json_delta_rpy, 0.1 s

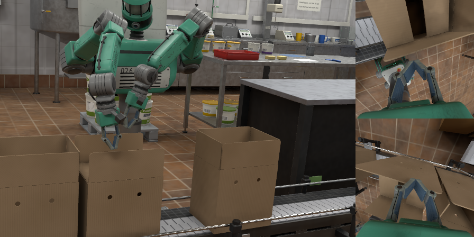R 612 -326 408, 1 20 -98, -7 -98 -20, 0. L 362 -167 406, -1 -31 -95, -7 -95 31, 0. Camera 2077 -924 887, -84 49 -23, 48 87 7

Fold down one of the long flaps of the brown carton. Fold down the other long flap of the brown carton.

{"right": {"position": {"x": -1.3, "y": 1.4, "z": -14.8}}, "left": {"position": {"x": 1.5, "y": 0.4, "z": -14.1}}}
